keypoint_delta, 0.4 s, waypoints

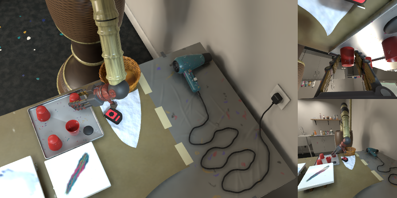R -243 1327 743, -68 71 21, -30 -1 -95, 52. Base. Camera 1370, 5 87 49, 100 -5 0

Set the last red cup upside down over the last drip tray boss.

R500500500507500525492500476 B500500500
